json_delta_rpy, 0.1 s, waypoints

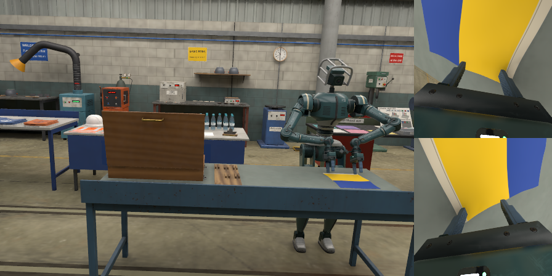R 409 -104 29, 43 -1 -90, 90 -1 43, 76. L 418 87 27, 44 -1 -90, -90 1 -44, 75. Base. Camera 2483 -1018 663, -98 2 -20, 1 100 3

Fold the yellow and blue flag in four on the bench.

{"right": {"position": {"x": 37.3, "y": 0.0, "z": 8.1}, "rotation": {"roll": -0.1, "pitch": 11.3, "yaw": 0.4}}, "left": {"position": {"x": 35.3, "y": 4.2, "z": 9.7}, "rotation": {"roll": 0.4, "pitch": 11.4, "yaw": 0.2}}, "base": {"forward": 0.1, "left": 0.1, "turn_left": 0.0}}
